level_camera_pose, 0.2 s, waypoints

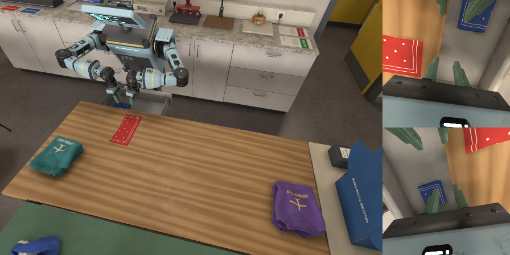R -477 999 1153, 15 99 -4, -21 -1 -98, 34. L -376 998 1136, -15 99 3, 22 1 98, 34. Base. Camera 1865, 3 74 67, 100 -4 0
R381750538515599496479499402034 L406749534485599503522501598034 B500500500

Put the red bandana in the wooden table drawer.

R384748528515599496479499402034 L409748524485599502522501598034
